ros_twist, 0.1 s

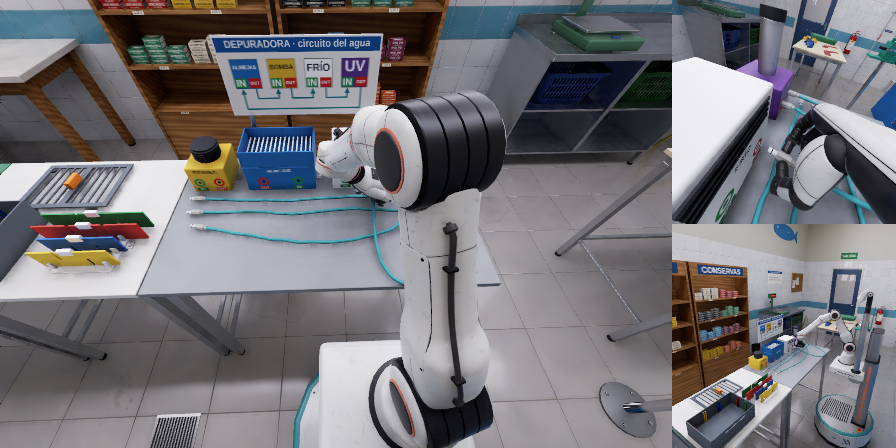R 661 7 35, 37 0 -93, 0 -100 0, 4, tips 25 48 154, 26 82 156, 9 64 89, -15 61 80, -31 59 72. Base. Head -2 52. Camera 17 154 688, 62 -2 -79, -3 -100 0

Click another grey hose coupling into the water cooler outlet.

twist: {linear: {x: 0.011, y: -0.005, z: 0.000}, angular: {x: -0.09, y: 0.27, z: -0.01}}
gripper: {position: 0.000}
thumb: {thumb_x: 0.000, thumb_y: 0.000, thumb_z: 0.000}
index: {index_x: 0.000, index_y: 0.000, index_z: 0.000}
middle: {middle_x: 0.000, middle_y: 0.000, middle_z: 0.000}
ring: {ring_x: 0.000, ring_y: 0.000, ring_z: 0.000}
little: {little_x: 0.000, little_y: 0.000, little_z: 0.000}
cmd_vel: {linear: {x: 0.000, y: 0.000}, angular: {z: 0.00}}
head: {pan: 0.00, tilt: 0.00}
